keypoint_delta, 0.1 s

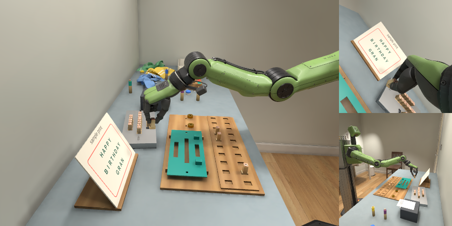R -45 349 692, -17 97 18, -96 -12 -26, 2, tips 16 34 124, 16 57 126, 6 45 64, -10 42 56. Base. Camera 482, 1 42 91, 100 -3 0

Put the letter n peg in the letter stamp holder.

R500500500496499499505500501t502515495i503484494m500500500r500500500 B522499453
